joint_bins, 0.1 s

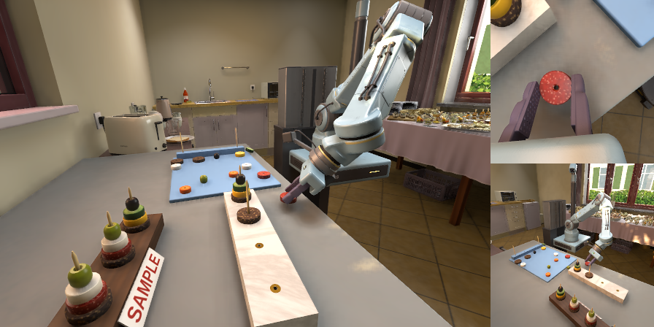R joints 4 47 -37 102 -38 46 -82, 449 -360 34, -35 -58 -74, -86 51 0, 38. Torso joints 483. Camera 903 -577 269, -92 22 -32, 24 97 -4

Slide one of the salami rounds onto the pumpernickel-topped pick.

132 126 130 118 126 137 117 132 128
